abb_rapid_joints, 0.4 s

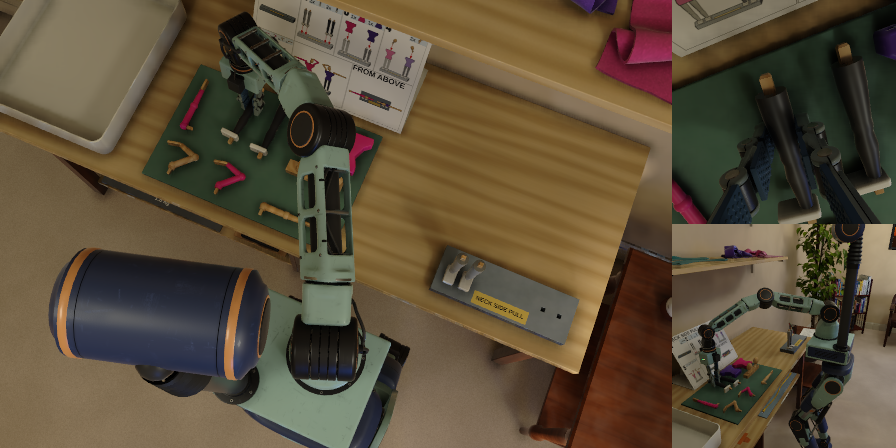R joints -21 76 43 55 137 -66 63, 515 416 45, -8 0 -100, -9 -100 1, 22. Torso joints 379. Base. Camera -46 -51 1481, 25 11 -96, 40 -92 0
MoveAbsJ [-21.0,75.6,43.0,55.4,137.1,-66.2,63.0], vmax, fine, tool0;
g_MoveTo 22.2;
Set_torso [378.9];
Set_base [0.0,0.0,0.0];

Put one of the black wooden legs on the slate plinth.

MoveAbsJ [-7.3,60.0,44.0,82.3,132.7,-45.9,69.1], vmax, fine, tool0;
g_MoveTo 0.2;
Set_base [-0.2,0.2,0.0];
